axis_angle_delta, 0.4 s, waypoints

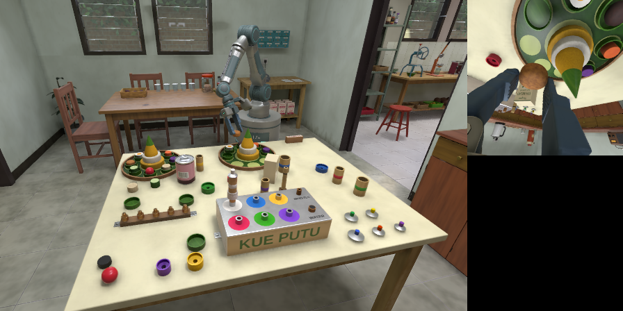R 472 -144 190, 31 40 -86, -71 70 7, 46. Base. Camera 1794 -158 694, -89 -1 -45, -2 100 1

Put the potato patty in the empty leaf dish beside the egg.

position: -2.1 -5.0 -7.7; rotation: -0.15 0.21 0.97 3.1; gripper: 4.5
base: 0.0 0.0 0.0
